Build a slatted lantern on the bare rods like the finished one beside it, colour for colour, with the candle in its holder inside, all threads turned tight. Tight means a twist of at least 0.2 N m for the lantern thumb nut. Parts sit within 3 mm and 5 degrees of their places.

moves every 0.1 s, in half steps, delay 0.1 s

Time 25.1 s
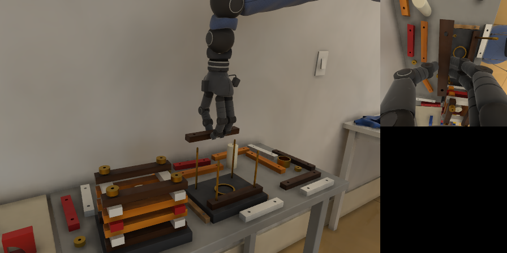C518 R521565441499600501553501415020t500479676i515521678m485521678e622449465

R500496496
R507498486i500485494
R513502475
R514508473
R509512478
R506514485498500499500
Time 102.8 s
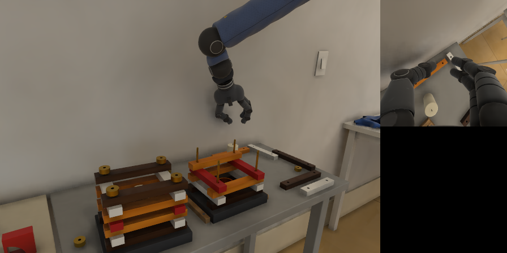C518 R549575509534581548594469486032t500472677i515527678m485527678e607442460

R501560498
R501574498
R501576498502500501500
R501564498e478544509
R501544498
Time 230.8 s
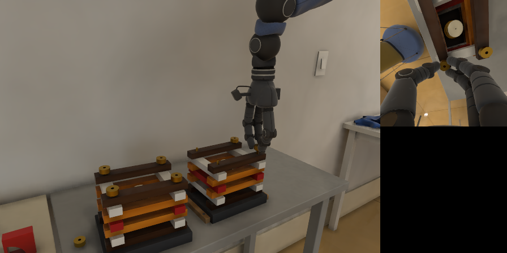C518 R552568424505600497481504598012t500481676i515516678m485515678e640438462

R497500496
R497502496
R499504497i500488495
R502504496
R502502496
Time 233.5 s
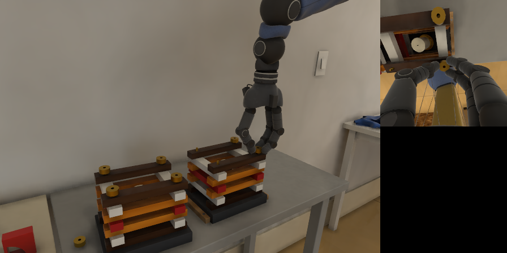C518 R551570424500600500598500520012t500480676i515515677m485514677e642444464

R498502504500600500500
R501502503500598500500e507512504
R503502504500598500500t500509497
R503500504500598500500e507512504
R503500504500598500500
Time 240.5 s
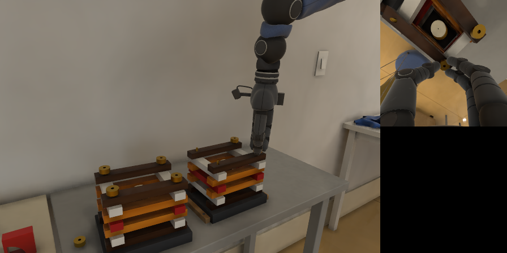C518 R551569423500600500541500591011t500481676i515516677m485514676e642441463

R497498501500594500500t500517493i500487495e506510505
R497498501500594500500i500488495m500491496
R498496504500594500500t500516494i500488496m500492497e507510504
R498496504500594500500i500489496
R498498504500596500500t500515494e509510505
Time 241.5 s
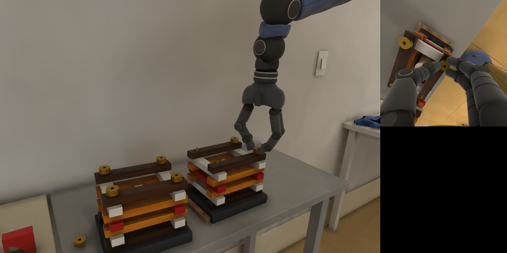C518 R550569424500600500576500435012t500482676i515516677m485516677e643445465

R503498504500594500500t500511496
R504498502500594500500i500490496m500492497e509512505
R505498503500594500500
R504498500500594500500e508508502
R504498500500596500500
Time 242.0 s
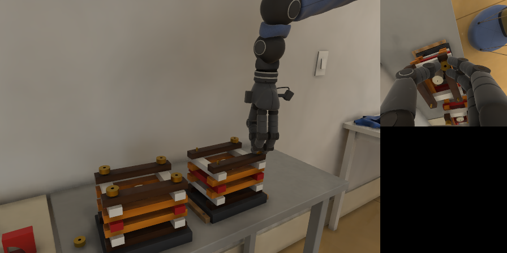C518 R551569425500600500498500400012t500483676i515517678m485516677e644447466

R505498498500594500500e507510504
R505498498500594500500
R505498498500594500500e505512503
R504498497498596499500
R504498497498596499500e506508501
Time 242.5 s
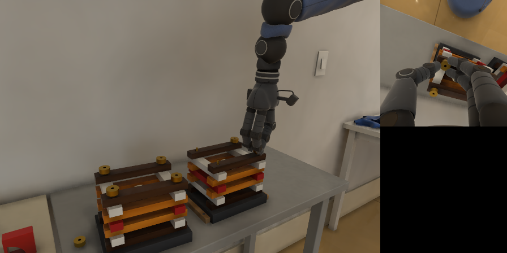C518 R552569425500600500427500431012t500483676i515518678m485516677e645449466

R504498497500594500500
R502498496500594500500e505508503
R502498496500594500500
R502498496500594500500t500508497i500490497m500493498e504506502
R500498496500596500500t500503499i500496499m500497499
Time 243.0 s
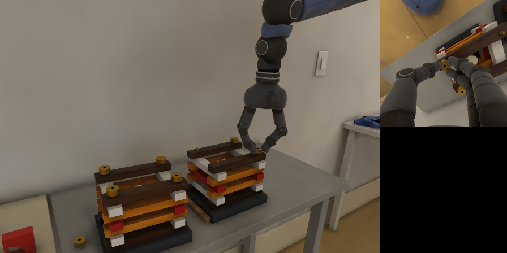C518 R552569424500600500401500513012t500482676i515518677m485516677e645450467

R499498497500596500500t500499500i500501500m500501500
R501498498500570500500t500498500i500502500m500502500e505510503
R501498498500532500500t500498500i500504500m500504500
Rt500497500i500505500m500505500
Rt500492500i500508500m500507501
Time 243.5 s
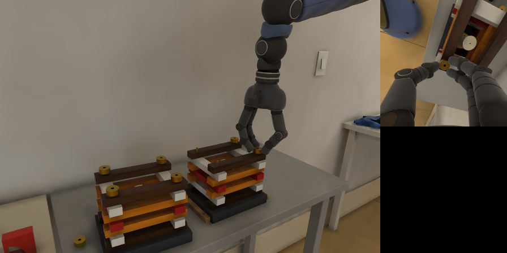C518 R552569424500600500425500566018t500479676i515520678m485519677e644451467

Ri500508500m500507501
Ri500504500
hold
R499496497500490500500
R501494498500474500500m500501500
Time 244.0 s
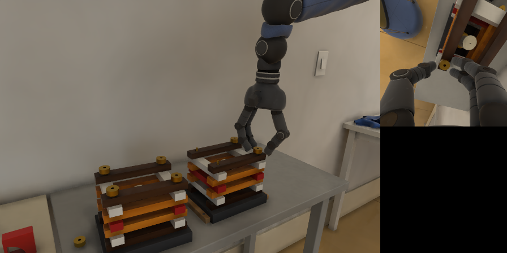C518 R552569424500600500424500565032t500472676i515528678m485526678e645451467

R501492498500448500500
R501494498502424501500e504498497
R501498498502412501500
R501498498500408500500e505496498
R500498500501406498500
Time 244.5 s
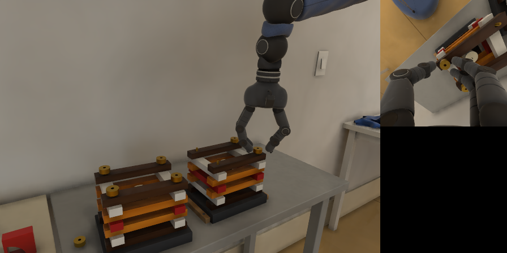C518 R552569424500600500400500509033t500472676i515527678m485527678e645450467

R500496500503406499500
R498496499502408501500e505500498
R500496500500408500500
R498496499500406500500e501500498
R498498499502406501500
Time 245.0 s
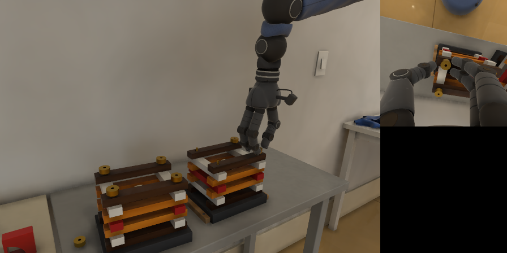C518 R552569425500600500430500429033t500472676i515527678m485527678e645449466

R498498499502408501500e499498497
R499498497501408498500
R497496496501406498500e498494499
R497498496502406501500
R497496496502406501500e503496499
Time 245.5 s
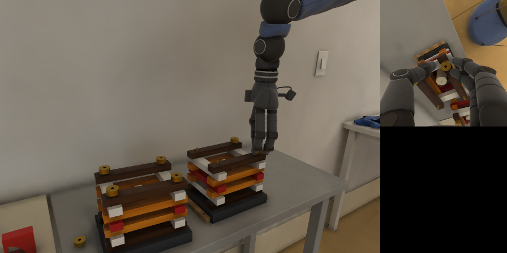C518 R551569425500600500511500401033t500472676i515527678m485527678e644447466

R497496496500408500500
R497496496500406500500e501496498
R498498495502402501500
R498498495502402501500e501496498
R500498496502404501500
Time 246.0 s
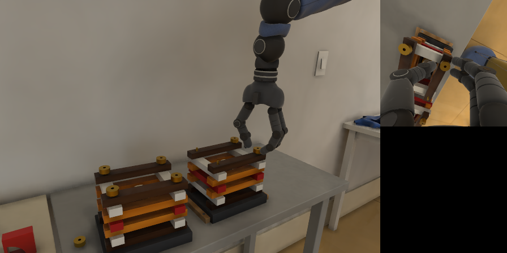C518 R551569425500600500585500447033t500472676i515527678m485527678e643445465

R500496496502404501500e502496496
R501498494501402498500
R501498494501402498500
R500498496500402500500e503500499
R502496496502404501500
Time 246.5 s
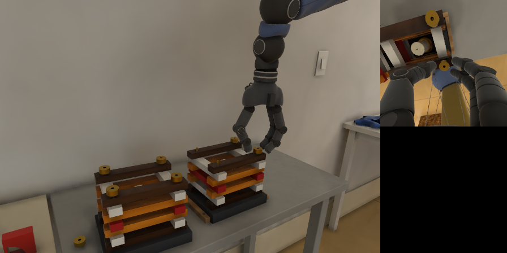C518 R551569424500600500590500544033t500472676i515527678m485527678e642443464

R503496495502406501500e504496497
R501496494500408500500
R500496496500408500500e504496497
R502498496500406500500t500507500i500493500m500493500
R504498497502406501500t500501500i500499500m500499500
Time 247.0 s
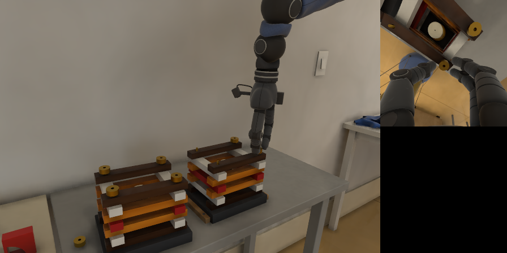C518 R551569424500600500532500595033t500472676i515527678m485526678e642441463

R504498497502414501500e504498497
R504500497501434498500t500504500i500496500m500496500
R500500496501458498500t500504500i500496500m500496500
R499500497500480500500
Rt500504500i500495500m500496500
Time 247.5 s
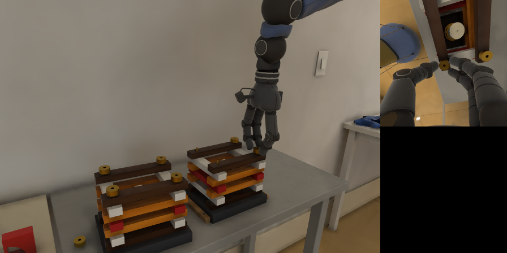C518 R551569424500600500472500596021t500477676i515522678m485521678e642440463

Rt500501500m500496500
Ri500499500m500499500
Rt500511496i500494497m500494497
R499498497500512500500i500493497m500494497
R499498497500548500500t500509496i500495498m500495498
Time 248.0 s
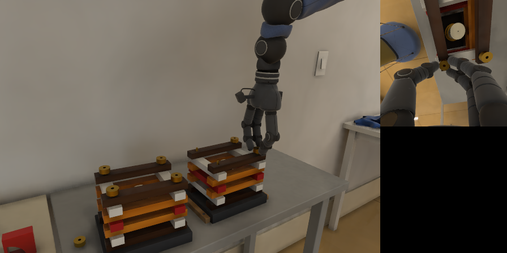C518 R551569424500600500474500597014t500480676i515517677m485515676e642440463

R498496499500580500500t500511495i500493497m500495498e501510503
R496496498500592500500t500514494i500491497m500494498
R496496498500594500500t500517493i500489496m500492497e503510504
R497496501500596500500t500519492i500487495m500489496e505506503
R497496501500596500500t500521490i500485494m500488495
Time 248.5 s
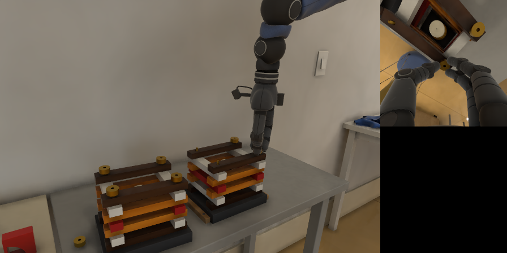C518 R551569423500600499553500585012t500481675i515516676m485514676e642442464

R497496501500596500500i500486495e507510504
R498496504502596501500t500521491m500488496
R498496504502596501500e507510504
R498496504500596500500t500520491
R500498504500596500500t500519492i500487495m500488496e509508505
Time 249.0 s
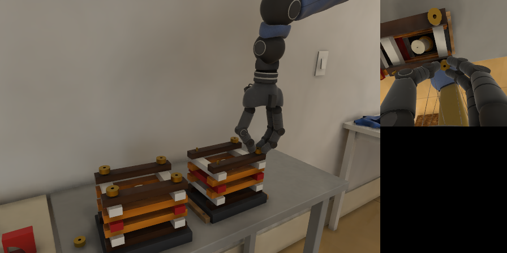C518 R550569424500600500598500522011t500482675i515516677m485515676e642443464

R502498505500596500500t500517493i500487495m500488496
R503498504500594500500t500516493i500488495m500489495
R503498504500596500500t500515494m500489496e507512504
R503498504500596500500t500514494i500489496
R504498502500596500500m500490496e510508503
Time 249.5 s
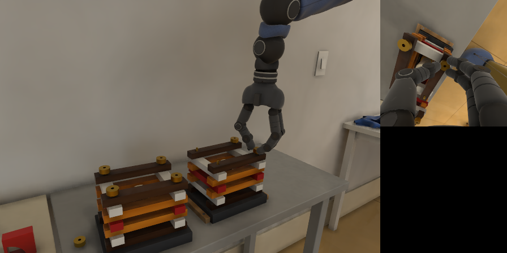C518 R550569424500600500578500438011t500483675i515517677m485516677e643445465

R505498503500594500500t500513495
R505498503501596498500i500489496
R504498500501596498500t500512495e504510505
R504498500500594500500
R504498500500596500500e510506503
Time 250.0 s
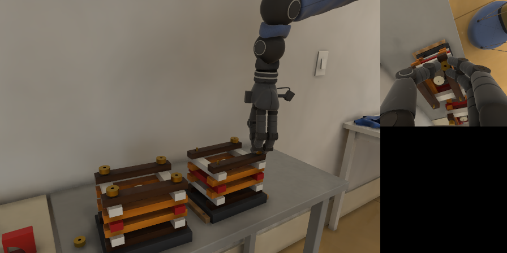C518 R551569425500600500493500400011t500483675i515517677m485516677e644448466

R505498498500596500500t500511496i500489496m500490496
R505498498500596500500
R505500498498594499500e505510503
R504498497498594499500t500510496
R502498496500596500500
